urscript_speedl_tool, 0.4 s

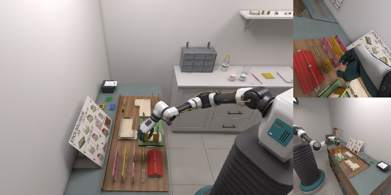R 0 942 741, -7 100 -6, -84 -9 -54, 24, tips 15 28 124, 21 67 125, 4 67 126, -12 67 122, -28 69 109. Base. Camera 1119, 0 63 77, 100 0 0

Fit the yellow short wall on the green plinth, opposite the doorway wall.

speedl(in_tool([0.025, 0.025, 0.035, 0.01, -0.04, 0.53]), a=5)
rq_move(190)
set_thumb([0.000, 0.000, 0.000])
set_index([0.000, 0.000, 0.000])
set_middle([0.000, 0.000, 0.000])
set_ring([0.000, 0.000, 0.000])
set_little([0.000, 0.000, 0.000])
set_base([0.000, 0.000, 0.000])
